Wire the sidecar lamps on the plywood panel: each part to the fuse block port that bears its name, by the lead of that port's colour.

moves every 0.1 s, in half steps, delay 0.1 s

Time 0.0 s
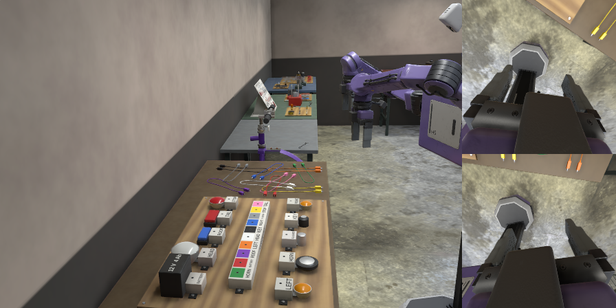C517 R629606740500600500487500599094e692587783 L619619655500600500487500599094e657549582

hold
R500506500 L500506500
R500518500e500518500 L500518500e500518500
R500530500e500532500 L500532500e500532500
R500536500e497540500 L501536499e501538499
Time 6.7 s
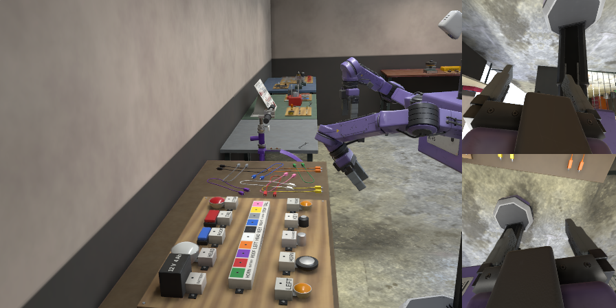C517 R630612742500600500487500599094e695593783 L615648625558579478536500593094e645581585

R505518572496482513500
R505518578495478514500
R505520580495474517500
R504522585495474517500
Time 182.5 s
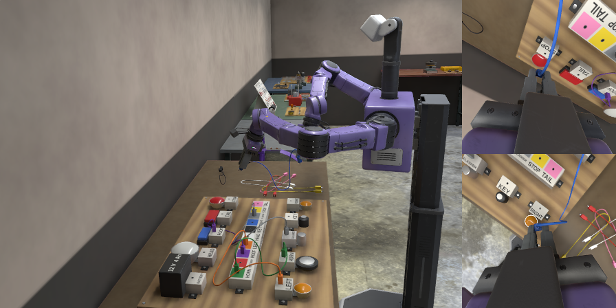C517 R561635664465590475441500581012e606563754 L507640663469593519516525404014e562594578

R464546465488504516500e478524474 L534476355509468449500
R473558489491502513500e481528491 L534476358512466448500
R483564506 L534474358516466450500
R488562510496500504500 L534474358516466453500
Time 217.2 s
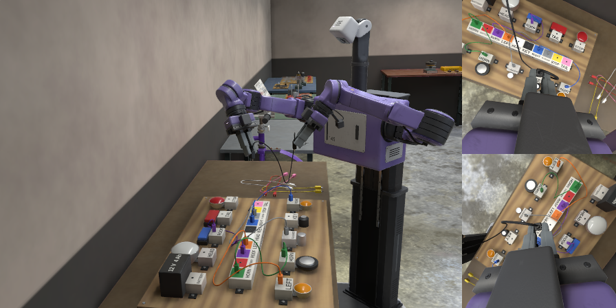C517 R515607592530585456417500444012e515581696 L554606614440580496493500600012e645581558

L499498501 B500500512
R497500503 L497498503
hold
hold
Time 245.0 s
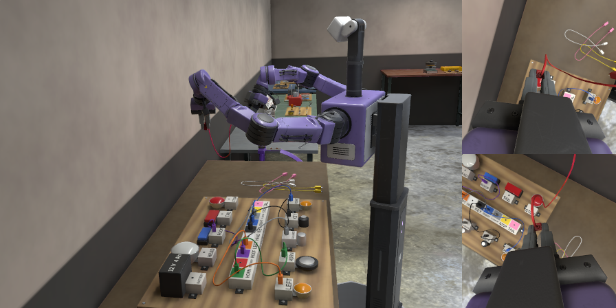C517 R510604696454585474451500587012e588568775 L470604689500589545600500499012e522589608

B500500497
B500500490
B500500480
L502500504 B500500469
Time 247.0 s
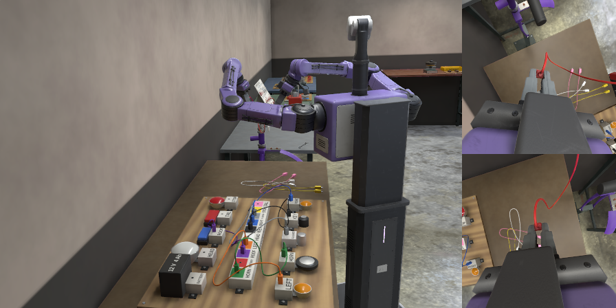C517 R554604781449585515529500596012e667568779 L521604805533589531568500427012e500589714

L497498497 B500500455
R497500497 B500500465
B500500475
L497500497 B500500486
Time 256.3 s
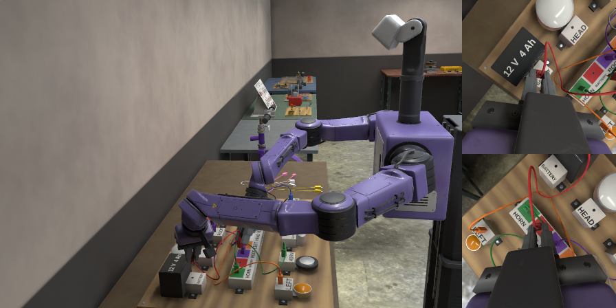C517 R501662548466585459424501565012e566602639 L466662528484589544594500534012e552607474

R497546503e501528496 L497548500
R501542501 L499542501
R501534501 L500532500
R499530501 L500540500
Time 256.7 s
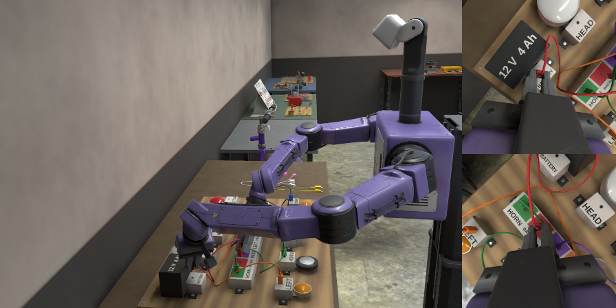C517 R502669548466585459424500565012e566606638 L466667528483588545594501534012e552609475

R493528502 L500548500
R493522499501498499500 L500548500
hold
hold
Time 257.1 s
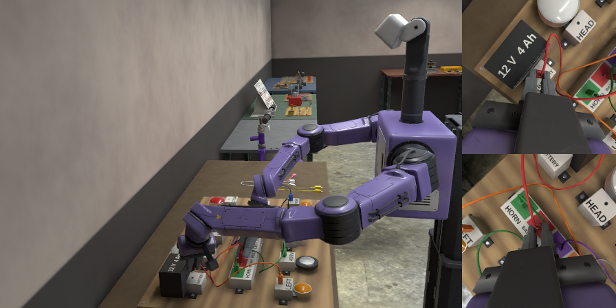C517 R502672548466585459423500564012e566607638 L466671528483588544594501534012e552611475

hold
L497510500499500499500
hold
L497512500
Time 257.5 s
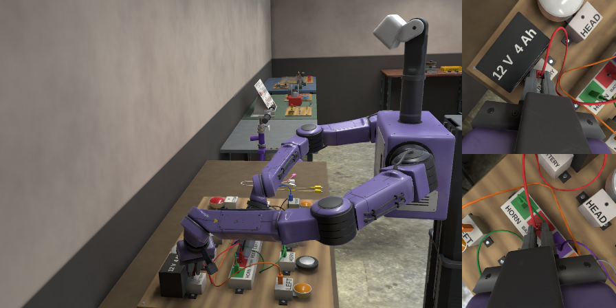C517 R502672548466585459423500564012e566607638 L466671528484589544594500534012e552611476

L497522500
L497532500
L497542500
L499552499
L499554499
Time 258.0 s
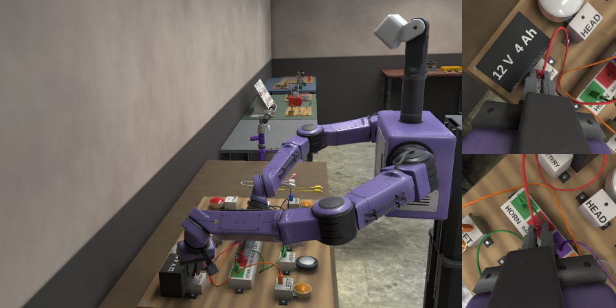C517 R502672548465584459423500564012e566607638 L466672528482588545594502534012e552611476

hold
hold
hold
hold
L500548500
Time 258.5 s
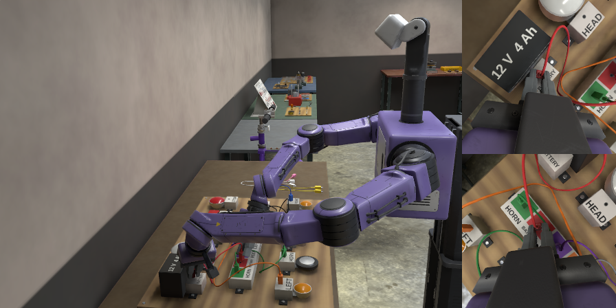C517 R502672548465584459423499564012e566607638 L466673528481587546594503534012e552611475

hold
L500550500
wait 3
L500550500
hold
L500552500
hold
hold
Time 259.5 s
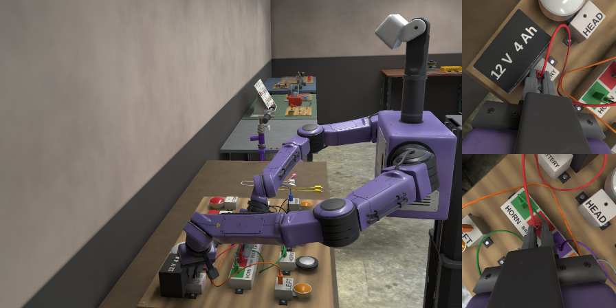C517 R502672548465584459423499564012e566607638 L466673528481587546594503534012e553612475

R492524500 L499542501e494514516
R493534499 L499532501e492514515
R493546499 L499524501e496504510
R493554499 L499516501e495500509
R492556500
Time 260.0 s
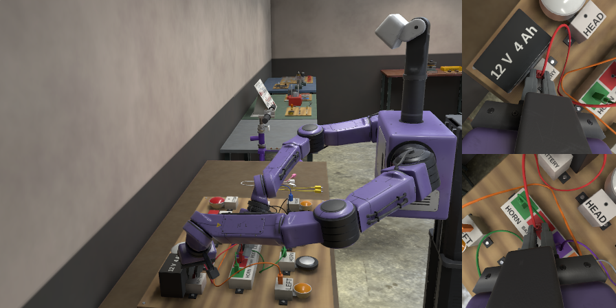C517 R502672548464583458423500564012e567608639 L466673528480587545593503535012e553612475

R493556499 L497514500
hold
hold
R491536498
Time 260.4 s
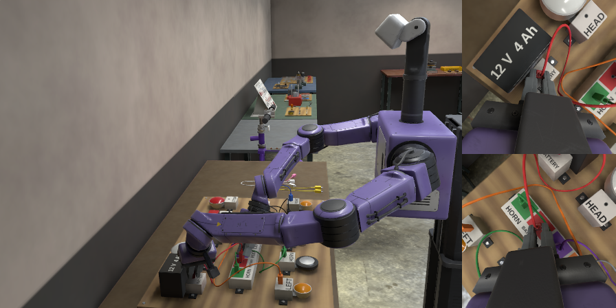C517 R502672548464582456423500564012e567608639 L466673528480588544593503536012e553612475

R490518496
R490512496
R491512498e501508490 L497514500
hold
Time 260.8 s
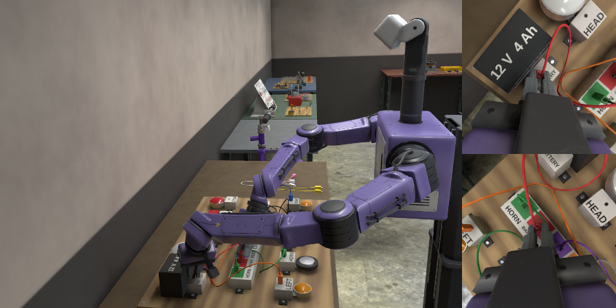C517 R502672548466585459423500564012e566607638 L466673528481587545594502535012e553612475

hold
hold
R494502497
R494492497
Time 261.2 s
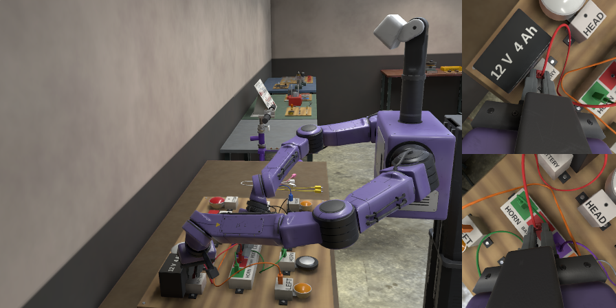C517 R502672548466585459423500564012e566607638 L466673528481587545594502535012e553612475

R493490496
R493494496
R494504497
R494510497
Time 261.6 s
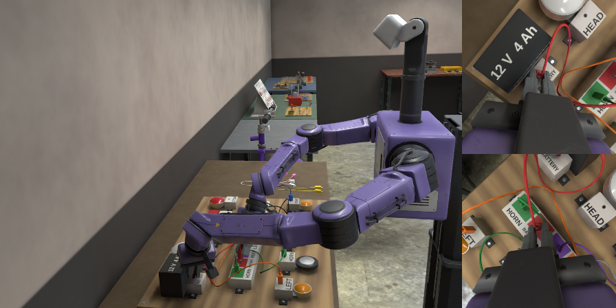C517 R501670547466585459423500564012e566606637 L466673528481587545594502534012e553612475

R494518500
R496522502
R496518502
hold
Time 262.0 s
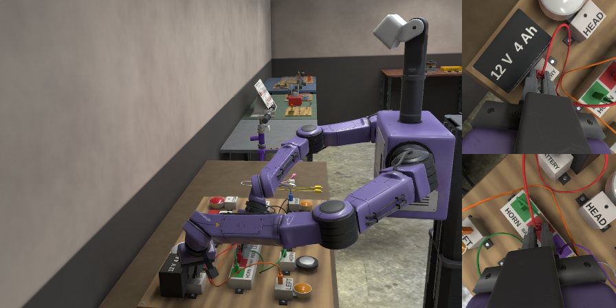C517 R501672547466585459423500564012e566607637 L466673528482587545594502534012e553612475

hold
R496500502
R496492502
R499490504
R502492507
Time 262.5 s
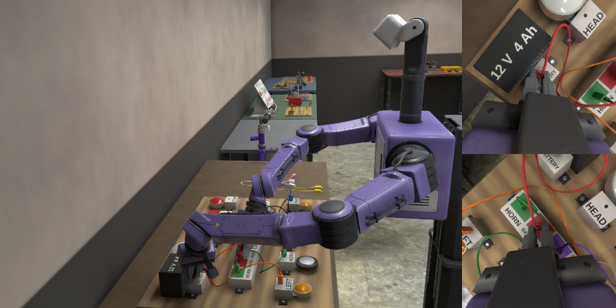C517 R501671548466585459423500564012e566606637 L466673528482588545594502534012e553612475

R503504508
R499510504
R496516502
R494520500
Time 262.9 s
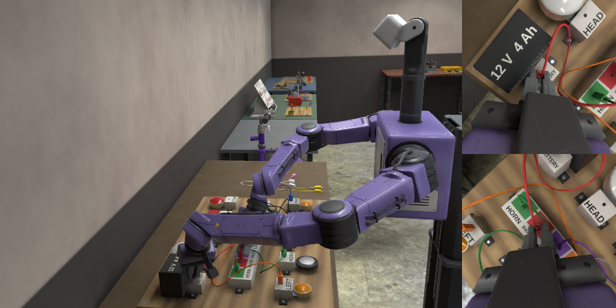C517 R502671549466585459423500564012e566606638 L466673528482588545594502534012e553612475

R496518502
hold
hold
R496502502e501504501
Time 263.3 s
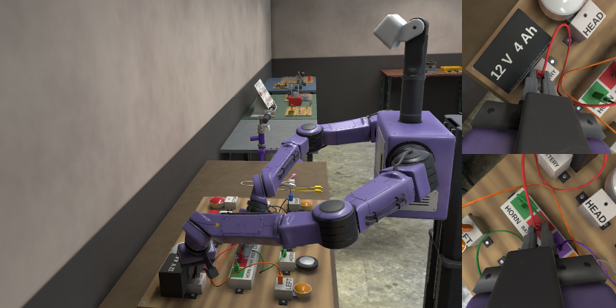C517 R502672548466584459423500564012e566606639 L466673528482588545594502534012e553612475

R494492500
R490490493
R485494487
R487504488
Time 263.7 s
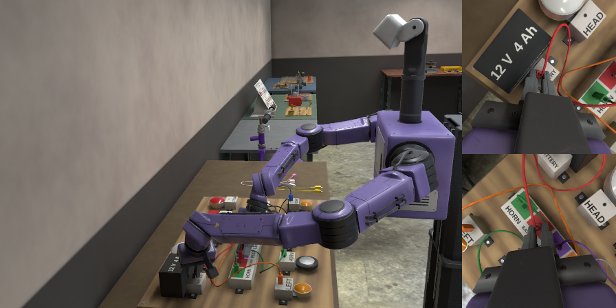C517 R501670548466585460423500564012e566606637 L466673528482588545594502534012e553612475

R490510493
R493516499
R496520502
R497518500
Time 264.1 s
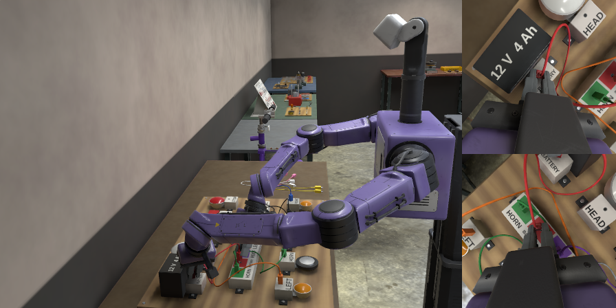C517 R500671547466585460423500564012e566607635 L466673528482588545594502534012e553612475

hold
hold
R496502502
R497492503
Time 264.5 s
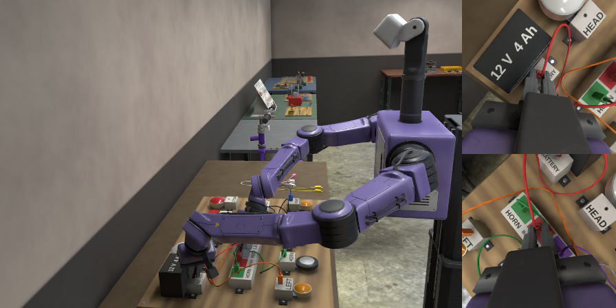C517 R500672547466584459423500564012e566607636 L466673528482588545594502534012e553612475

R505490510
R509492517e500494527
R509504517
R502510510
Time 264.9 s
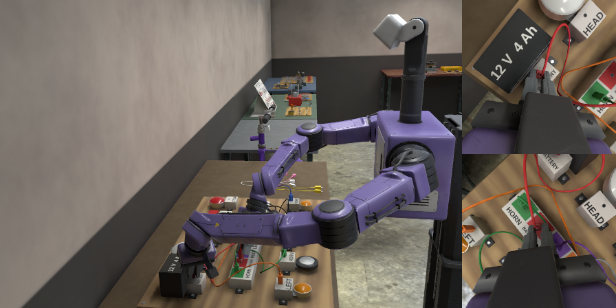C517 R502670549466585459423500564012e566606639 L466673528482588545594502534012e553612475

R497516503
R496520499
R496518499
hold
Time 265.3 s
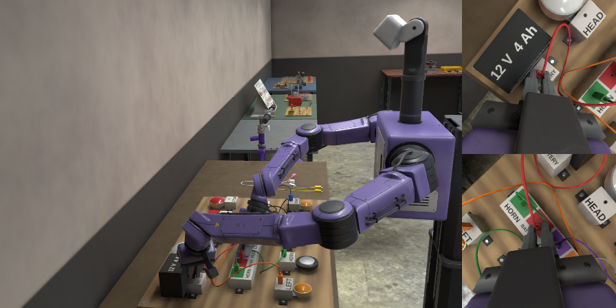C517 R502672549466585459423500564012e566607639 L466673528482588545594502534012e553612475

hold
R496502499
R496492499
R494490495
R492492490
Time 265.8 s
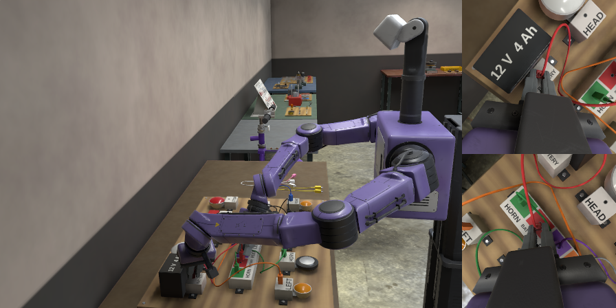C517 R502671549466585459423500564012e566606639 L466673528482588545594502534012e553612475

R494504489
R495510493
R496518499
R494520500
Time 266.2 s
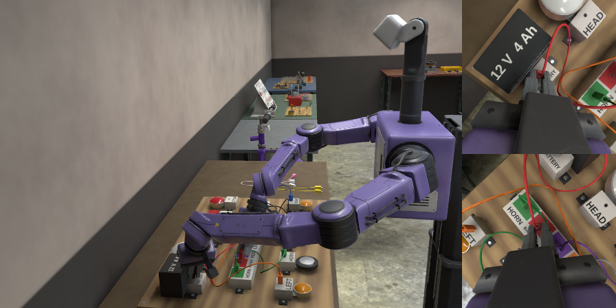C517 R502671547466585460423500564012e566606637 L466673528482588545594502534012e553612475

hold
R496512502
hold
hold
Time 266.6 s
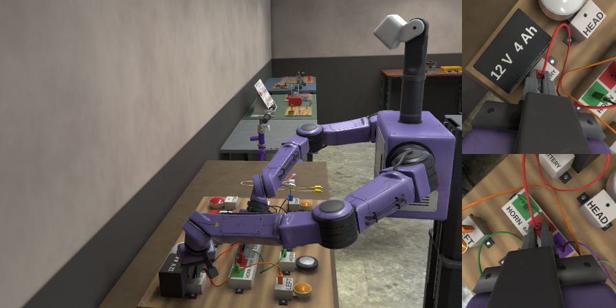C517 R502672547466584459423500564012e566606638 L466673528482588545594502534012e553612475

R496502502e501504501
R496492502
R490490505
R486494506
R488504508
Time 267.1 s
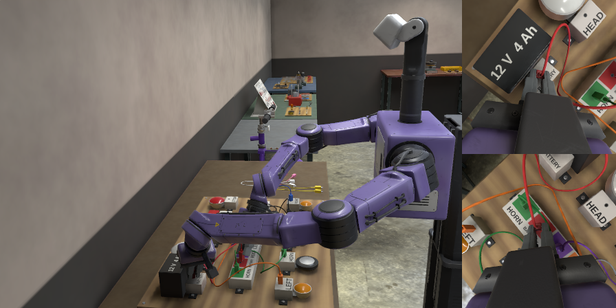C517 R502670548466585459423500564012e566606638 L466673528482588545594502534012e553612475

R492510503
R496516502
R496520499
R497518500
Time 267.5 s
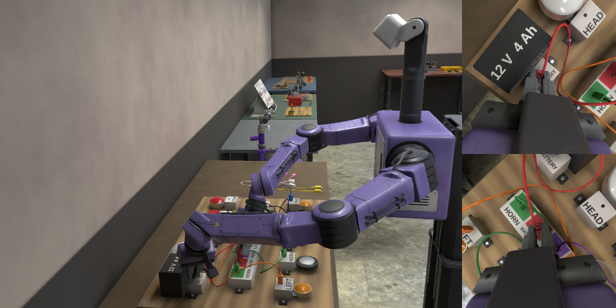C517 R501671549466585460423500564012e566607638 L466673528482588545594502534012e553612475

hold
hold
R496500502
R497490500
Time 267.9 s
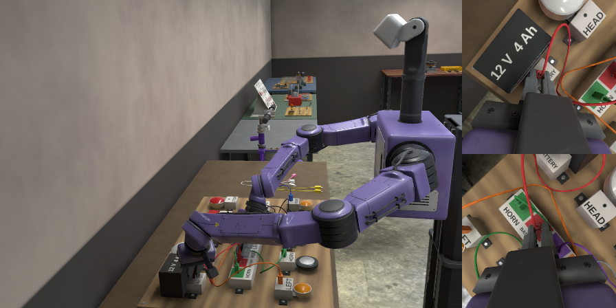C517 R501672548466584459423500564012e566607638 L466673528482588545594502534012e553612475

R499488499
R500490497
R499502499
R496510499
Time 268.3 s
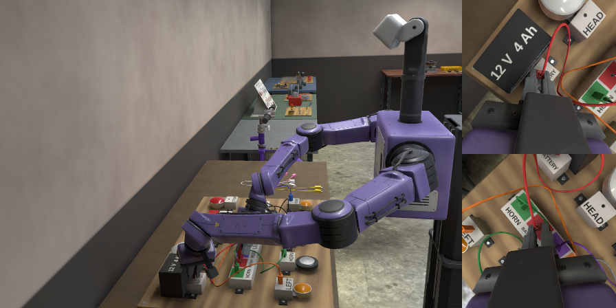C517 R501670548466585460423500564012e566606638 L466673528482588545594502534012e553612475

R496516499e501514499
R497520500
R497518500
hold
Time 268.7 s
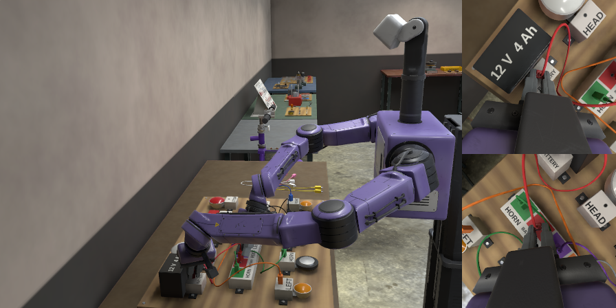C517 R501672548466585459423500564012e566607638 L466673528482588545594502534012e553612475

hold
R496500502
R496490502
R496486502
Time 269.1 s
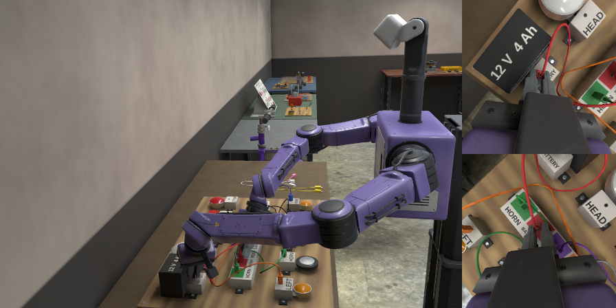C517 R501671548466585459423500564012e566607638 L466673528482588545594502534012e553612475

R493490502
hold
R492504503
R494508500
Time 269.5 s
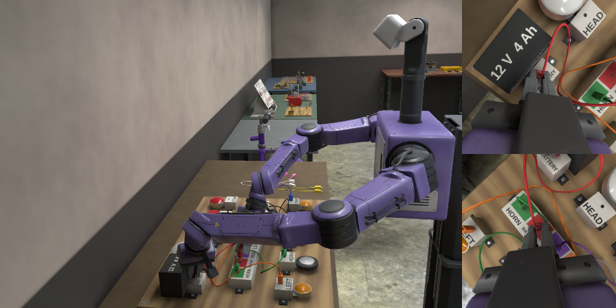C517 R501670548466585459423500564012e566606638 L466673528482588545594502534012e553612475

R496510502
R496518502
R496522502
R496520502
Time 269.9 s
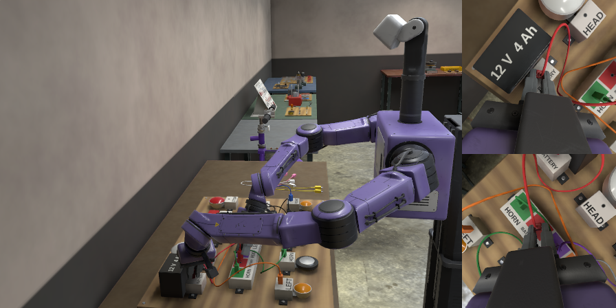C517 R501672549466585459423500564012e566607638 L466673528482588545594502534012e553612475

R496512499
hold
hold
R497520500
R497528500
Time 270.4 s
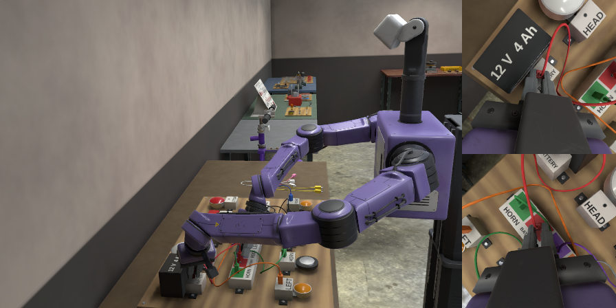C517 R501672548466584459423500564012e566607638 L466673528482588544594502534012e553612476

R496536502 L499512501
R497542503e502524491
hold
R497540503
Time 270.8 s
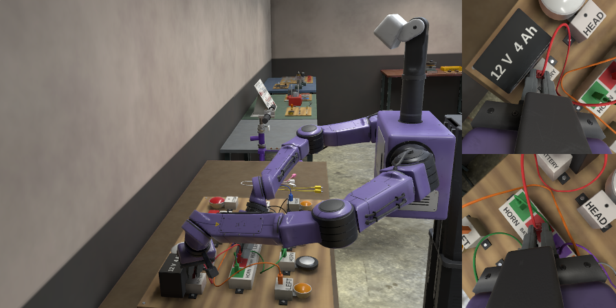C517 R501673548464583457423500564012e567609638 L466673528482588544594502535012e552612476

hold
hold
hold
R497538503
R497538503
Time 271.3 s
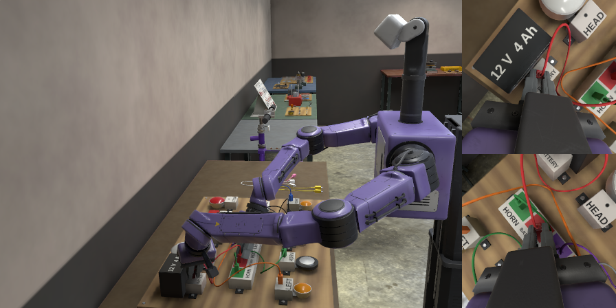C517 R501673548464583457423500564012e567609638 L466673528482588544594502535012e552612476

R497540503
R497542503
hold
hold
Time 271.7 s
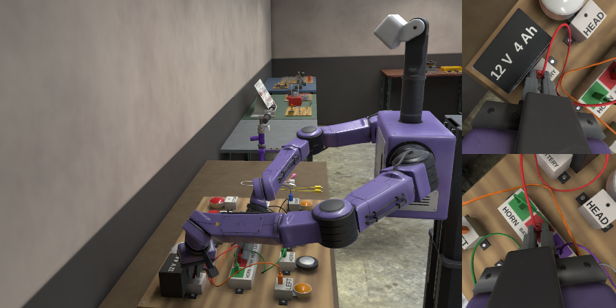C517 R501674548464583457423500564012e567609638 L466673528482588544594502535012e552612476

R497530503 L497508500
R497518503 L497504500
R496508502 L497502500
R496498502 L497500500
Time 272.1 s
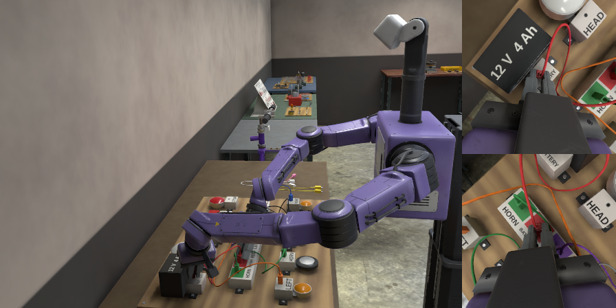C517 R501674548465584458423500564012e567608638 L466673528482588544594502535012e553612475

L497498500
hold
hold
R497498503
hold
